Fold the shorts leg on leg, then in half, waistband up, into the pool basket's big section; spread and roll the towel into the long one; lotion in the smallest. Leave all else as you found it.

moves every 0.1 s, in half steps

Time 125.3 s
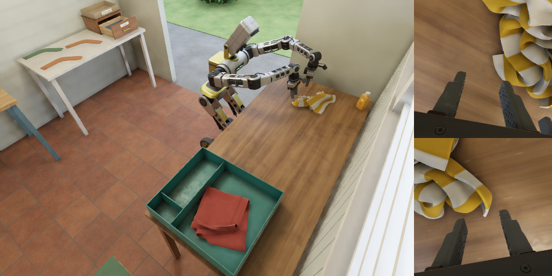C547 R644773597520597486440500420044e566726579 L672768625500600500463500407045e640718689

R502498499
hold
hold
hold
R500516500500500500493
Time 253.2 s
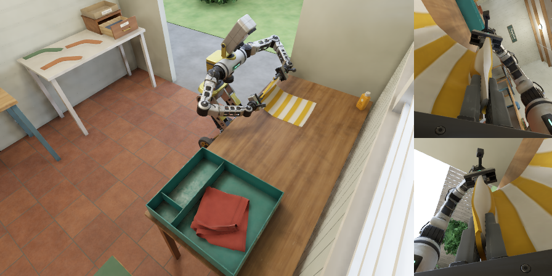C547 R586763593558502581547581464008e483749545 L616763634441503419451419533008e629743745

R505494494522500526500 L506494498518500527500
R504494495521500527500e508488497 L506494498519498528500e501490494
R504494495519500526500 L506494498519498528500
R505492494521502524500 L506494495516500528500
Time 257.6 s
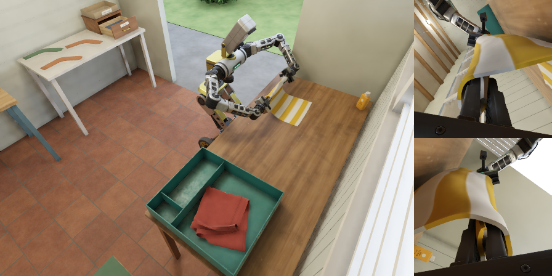C547 R597762584559500581443430542008e498733543 L627762625441500419557570458008e635734732

hold
hold
R500500497510500513500 L502500499508500511500
R502502496518500524500 L504500499518500524500
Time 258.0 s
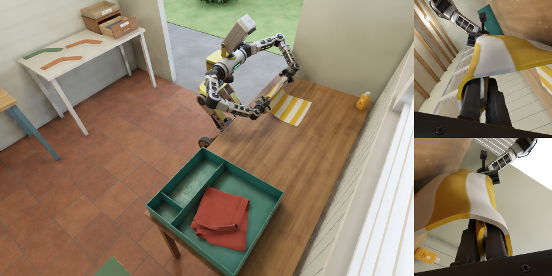C547 R597762584559500581445427541008e498733543 L627762625441500419555573460008e635733732

R505502496522500529500 L506502498522500529500e502506496
R505502496522500529500 L505502496519500528500
R502502496519500528500e500502500 L504504499519500528500
R500502497519500528500 L502502499522500529500
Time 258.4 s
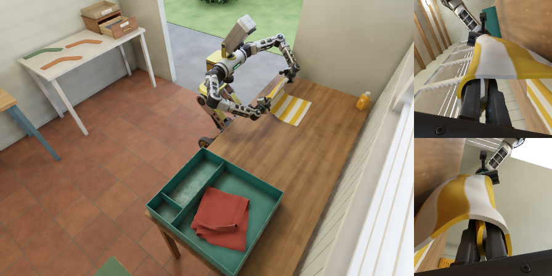C547 R598762584559500581462412528008e500732543 L628762625441499419538588472008e635734731

R500504497522500529500 L502502499522500529500
R502504499522500529500 L502504499521500527500e502504496
R502504499522500529500 L503506500521500527500
R502504499521500527500 L503504500519500528500
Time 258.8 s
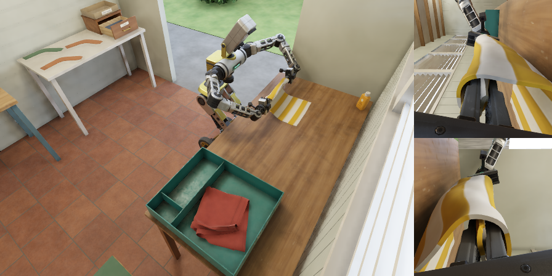C547 R598763584559500581485402511008e501732543 L628763625442500419515598489008e635734730

R500504497519500528500 L502504499519500528500
R500504497520500530500 L502504499522500529500
R502504499522500529500 L503504500522500529500
R502504499521500527500 L503502500521500527500
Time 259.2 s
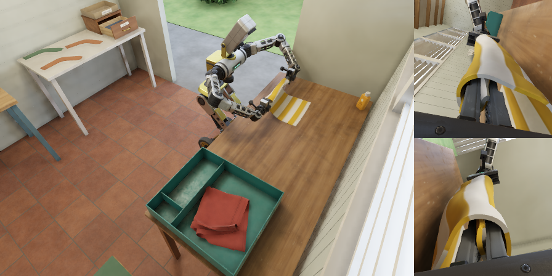C547 R599764583559500581506400496008e502731544 L629764624442500419494600504008e636733729

R502504499521500527500 L503504500519500528500
R500504497521500527500 L500504500518500527500
R499502498513500518500 L500502500512500516500
L500500500
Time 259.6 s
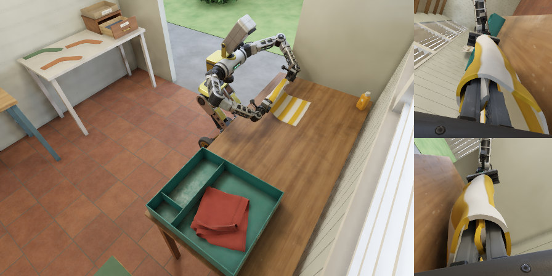C547 R599765583559500581521403485008e504730544 L629764624442500419479597515008e636732728

hold
hold
hold
R491508504495500504500 L492508506503500498500
R484514509492500506500 L484516512506502495500
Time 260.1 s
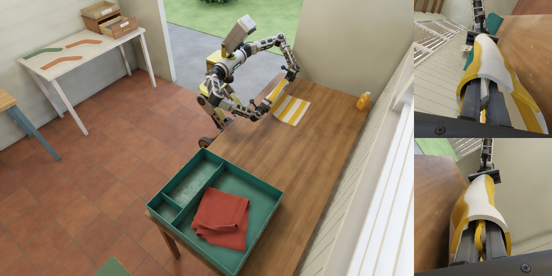C547 R598766584559503581522403487008e503729544 L628766625442502419481597516008e636732729

R481516512492500506500 L481516514508502494500
R481518512492500506500 L482518513508500494500
R480520513491500504500 L482518513508500494500
R480518510491498504500 L482518513508502494500
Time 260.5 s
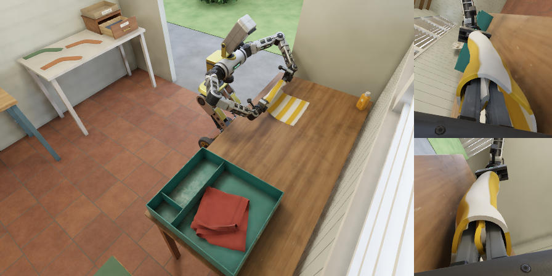C547 R594770587559510580525403494008e499728544 L624769628441509420485596522008e635731732

R480518510492498506500 L481518514510502493500
R481518512490500507500 L482518513510500493500
R483518510488500507500 L486516511508500491500
R486518508486498505500 L487520510509502488500
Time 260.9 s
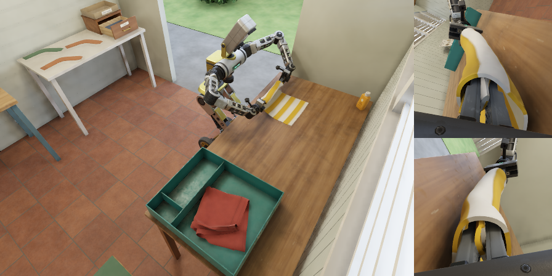C547 R590773589558518580529404500008e496726544 L620773630442517420490596527008e633730734

R488518507485498504500 L489520508508502487500
R489518506485498504500 L489518508508502487500
R488518507485498504500 L489518508509502488500
R488520507486498505500 L489518508509502488500
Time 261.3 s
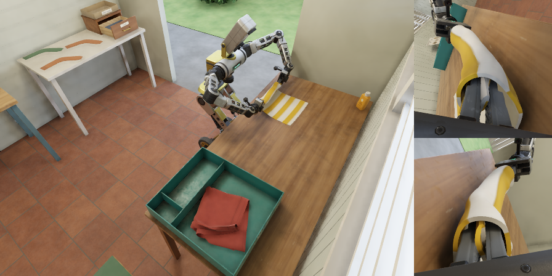C547 R588777590556527578531406510008e495724545 L618777632443527422500594533008e633728735

R488518507486498505500 L489518508508502487500
R488518507484498505500 L489518508509502486500
R488518507484498505500 L489518508510502487500
R489518506485498504500 L489518508509502488500
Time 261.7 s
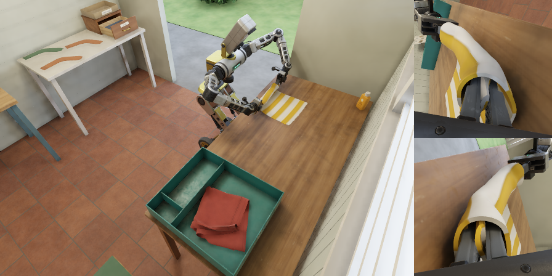C547 R585781592554538575535409522008e495721545 L615781633445538425510591540008e632725736

R492510503 L494512505
hold
R499500498498500501500
hold
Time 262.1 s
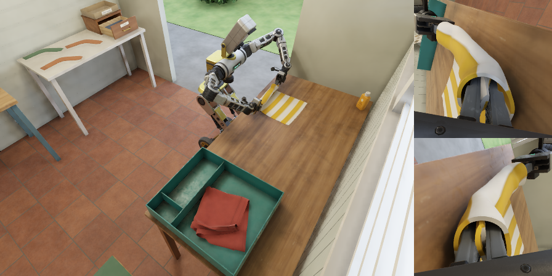C547 R584782592554541574535410524008e495720546 L614782634446540426512591540008e632724736

hold
R500500500499500498505
R500502500498498497511
hold
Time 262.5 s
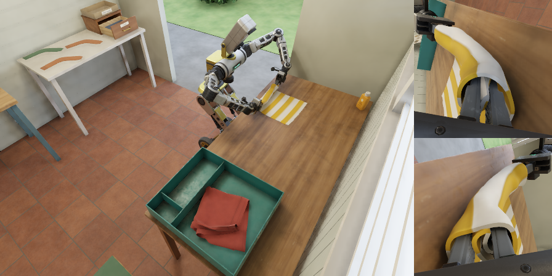C547 R584783592554541574534409526019e495720546 L614782634446540426512591540008e632724736

R499502498498498497500
R495500494
R492500489498498497500
R489500486
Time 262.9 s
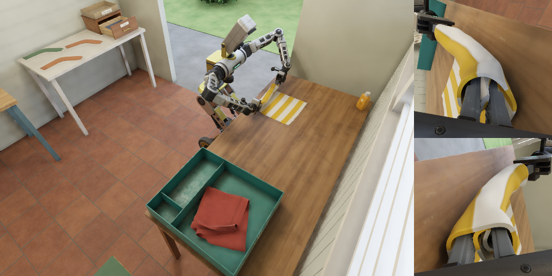C547 R583783591554541574532409527019e494721545 L614782634446540426512591540008e632724736

R489500486498498497500
R491500484e482510499
R491500484499500498500
R489500486499500498500
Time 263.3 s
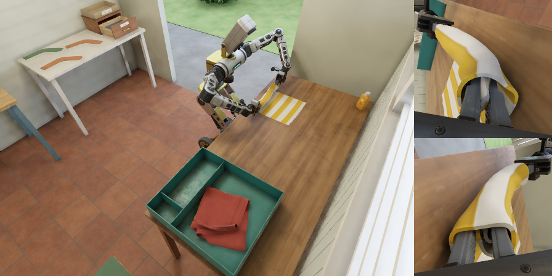C547 R581783588554541574530409528019e490722545 L614782634446540426512591540008e632724736

R489498486498498497500
R488498484498498497500
R487498482496498498500
R488498481495498496500
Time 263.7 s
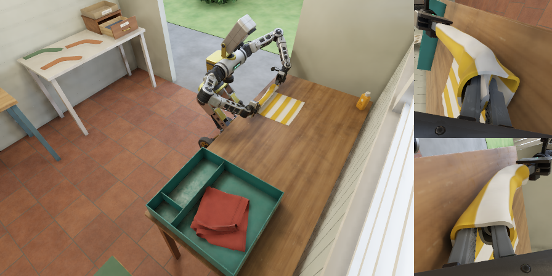C547 R579782585554541573528409531019e487723546 L614782634446540426512591540008e632724736

R488496481496496495500
R486496481496496495500
R486498481496498498500
R487498482496498498500e478514501
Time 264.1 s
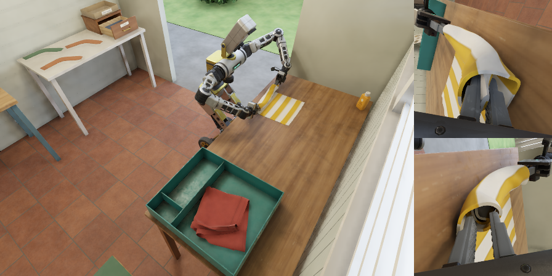C547 R576782581554542573524409534019e483724546 L614782634446540426512591541008e632724736

R488496484495496496503e478516501
R492492486488494491500e481516502
R493488490482492486503e482512503
R495488494481490484500e480512503
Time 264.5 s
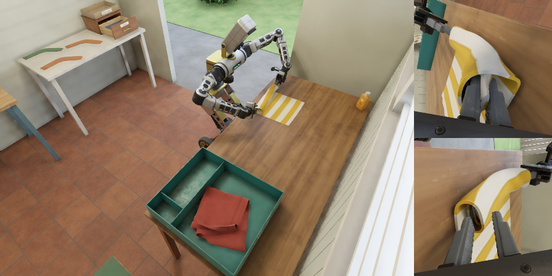C547 R573780577553545572515412544025e479727547 L614782634446540426512591541008e632724736

R496486495481490484500e484516502
R498492497488494491500
hold
hold
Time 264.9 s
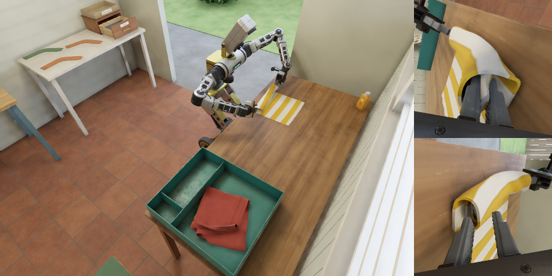C547 R573778577553547570509414551025e476729547 L614782634446540426512591541008e632724736

R492498489496492491505
R486496481490488483500e482516503
R488498484490492487500e487518502
hold
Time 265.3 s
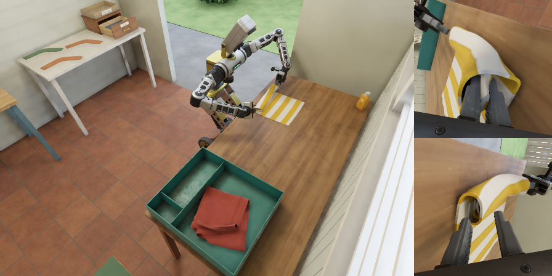C547 R571778574553547571499417556030e474732547 L614782634446540426512591541008e632724736

hold
hold
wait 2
R500498500479478469506e499516498
R500498500454458437512
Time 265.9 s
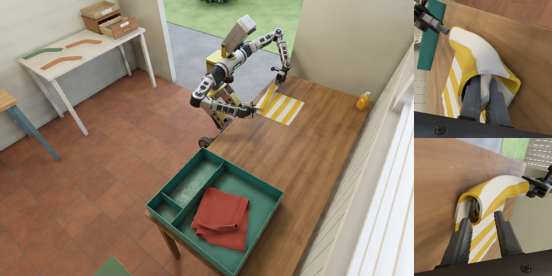C547 R571778574552547571488421560037e474733547 L614782634446540426512591541008e632724736

R499502498444452427500
R500500500443450425506
R501500502445450424500
R500500500445450424506
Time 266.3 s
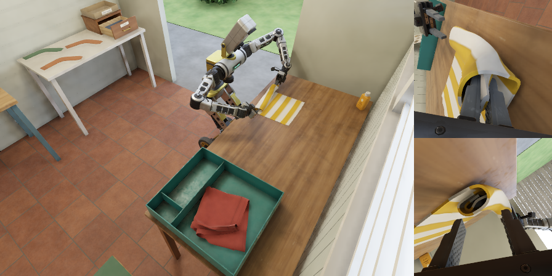C547 R571778574552547571437465569048e473736547 L614782634446540426512591541008e632724736

R500500500443450425500
R500500500443450425506
R500500500443450425500e498502501
R500500500445450424506
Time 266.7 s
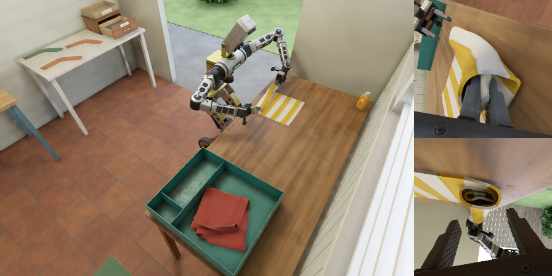C547 R571778574552548571416541535060e473738547 L614782634446540426512591541008e632724736

R502500499445450424500
R500502497443450425506
R500500500443450425500
R500500500445450424506
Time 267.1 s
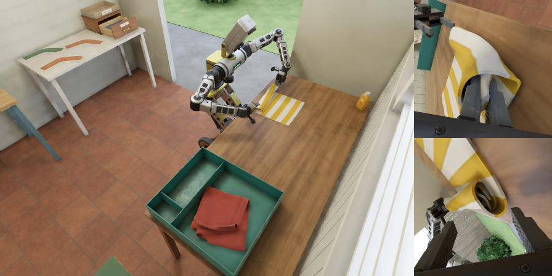C547 R571778574552548571450584480072e472739547 L614782634446540426512591541008e632724736

R500500500445450424500
R500500500443450425507e497502500
R500500500443450425500
R500500500446450425506
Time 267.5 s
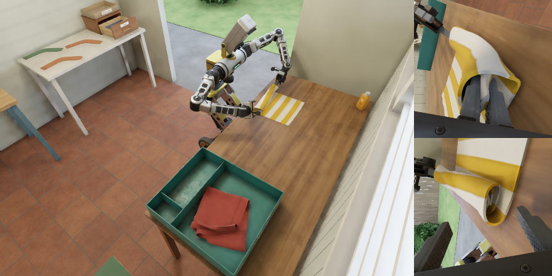C547 R571778574553548570514577437085e472740548 L614782634446540426512591540008e632724736

R500500500446450425500
R500500500445450424506
R498500501443450425500
R500500500447454430500e499500498
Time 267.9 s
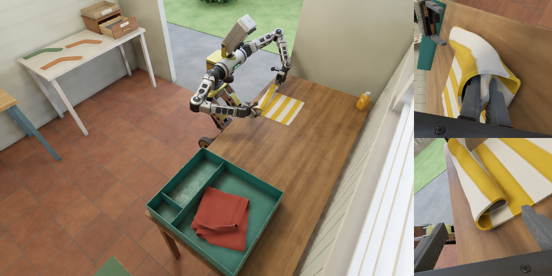C547 R571778574553547570564532430097e471742548 L614782634446540426512591541008e632724736

R500500500467470457500
R500500500488490484500
hold
hold
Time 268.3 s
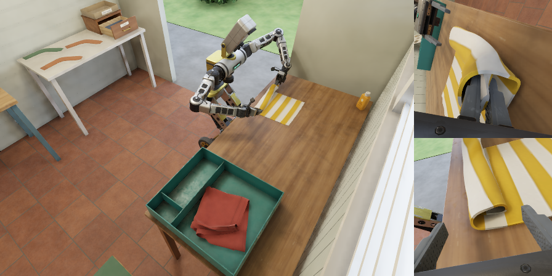C547 R571778574553547570580499440097e471742548 L614782634446540426512591541008e632724736

R507508510504500499500
R513516520508500497503
R514520525509500496500
R514520525508500494500
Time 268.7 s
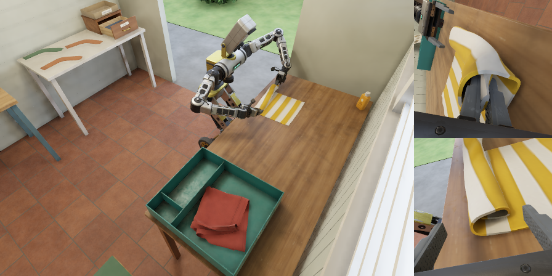C547 R573781577554543572580500440100e473743547 L614782634446540426512591541008e632724736

R514520525508500494500
R515520524509500496500
R517514525
R518510524502500499500
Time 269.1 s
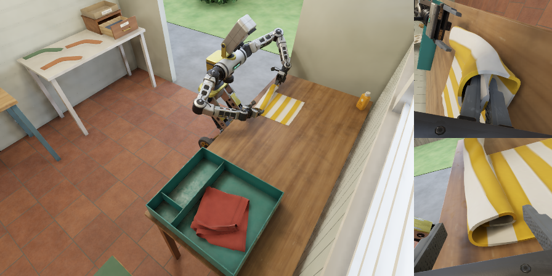C547 R576785583555537574580501440100e476746546 L614782634446540426512591541008e632724736

R519508526
R519510526502500499500
R518510527
R519508526
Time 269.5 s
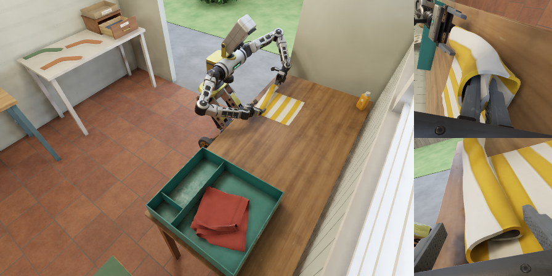C547 R581787588556536575580501440100e480747545 L614782634446540426512591541008e632724736

R519508526e524500495
R518508524502500499500e522502496
R511504514e513502498
hold
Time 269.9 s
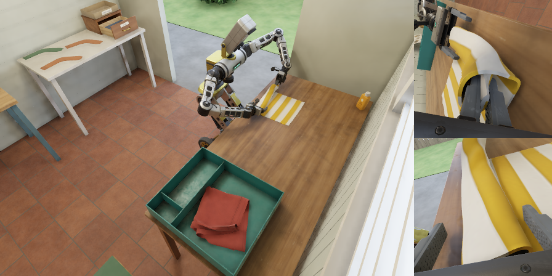C547 R584788593556535575580501440100e485748544 L614782634446540426512591541008e632724736

hold
R500500500500500500489
hold
hold
